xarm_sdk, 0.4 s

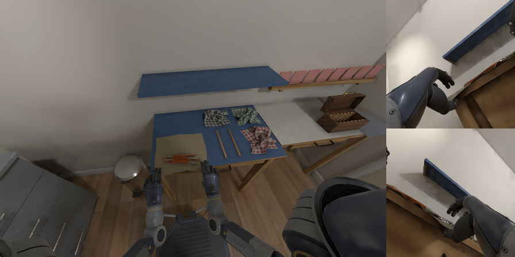R 384 -108 812, 93 0 -38, 38 0 93, 36, tips 15 21 124, 24 72 125, 7 73 125, -10 40 66, -21 39 60. L 383 120 807, 93 0 -37, -37 0 -93, 35, tips 15 -22 124, 24 -72 125, 6 -72 125, -10 -40 66, -21 -39 60. Base. Head -9 49. Camera 108 -12 1442, 65 -10 -75, -15 -99 0
right.set_servo_cartesian([383.9, -107.7, 812.2, 112.3, -0.2, 90.1])
right.set_gripper_position(320)
right.move_thumb(15.0, 21.5, 124.3)
right.move_index(23.5, 72.2, 125.2)
right.move_middle(6.6, 73.0, 125.0)
right.move_ring(-10.0, 40.2, 66.3)
right.move_little(-21.2, 39.4, 59.8)
left.set_servo_cartesian([383.3, 119.7, 807.3, -111.9, 0.0, -90.1])
left.set_gripper_position(311)
left.move_thumb(14.8, -21.8, 124.2)
left.move_index(23.8, -72.1, 125.4)
left.move_middle(6.3, -71.9, 124.9)
left.move_ring(-9.9, -40.3, 66.0)
left.move_little(-21.5, -38.8, 59.7)
base.move(0.0, 0.0, 0.0)
head.move(-8.5, 48.7)

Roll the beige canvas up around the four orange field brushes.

right.set_servo_cartesian([383.8, -111.7, 811.9, 112.3, -0.2, 90.0])
right.set_gripper_position(321)
right.move_thumb(15.3, 20.9, 124.0)
right.move_index(23.5, 71.5, 125.4)
right.move_middle(6.6, 72.8, 125.0)
right.move_ring(-9.4, 39.8, 66.2)
right.move_little(-20.5, 39.4, 59.2)
left.set_servo_cartesian([383.3, 124.5, 810.6, -111.8, 0.0, -90.1])
left.set_gripper_position(313)
left.move_thumb(15.0, -21.6, 124.3)
left.move_index(23.8, -72.0, 125.4)
left.move_ring(-9.9, -40.3, 66.7)
left.move_little(-21.8, -38.8, 59.8)
base.move(0.1, 0.1, 0.0)
head.move(-8.6, 48.7)
